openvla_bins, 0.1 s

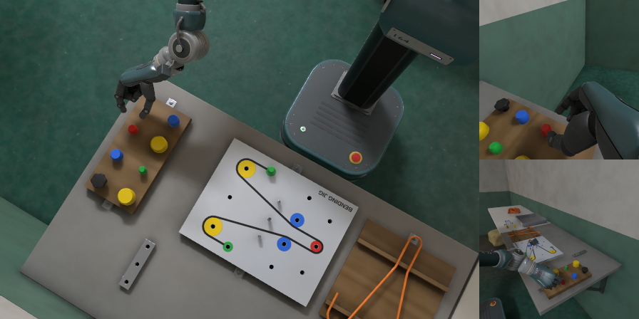R -254 -117 1139, -22 79 58, -95 -30 5, 18, tips 15 24 124, 15 71 125, 6 43 74, -10 40 66, -22 39 60. Base. Camera 1184, 0 -18 -98

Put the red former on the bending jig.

127 135 135 128 128 128 48 128 128 128 128 128 128 128 128 128 128 128 128 128 128 128 128 128 128
